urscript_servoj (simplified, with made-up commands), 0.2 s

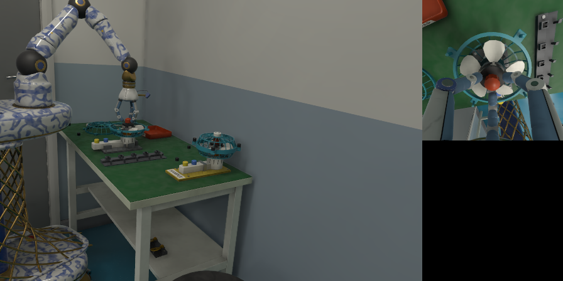R joints -7 38 -44 119 41 40 88, 406 -191 147, 0 0 -100, -89 -46 0, 42, tips 0 -29 146, 25 14 147, -25 14 146. Torso joints 569. Base. Camera -667 -1376 509, 81 53 -27, 57 -82 9
servoj([-0.1291, 0.6546, -0.7682, 2.0847, 0.7211, 0.6905, 1.5391])
rq_move(180)
set_thumb([0.000, -0.029, 0.146])
set_index([0.025, 0.014, 0.147])
set_middle([-0.025, 0.014, 0.146])
set_torso([0.569])
set_base([0.000, 0.000, 0.0000])

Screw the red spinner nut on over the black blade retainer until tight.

servoj([-0.0359, 0.6052, -0.6526, 2.0878, 0.6205, 0.6459, 1.1508])
rq_move(179)
set_middle([-0.025, 0.015, 0.146])
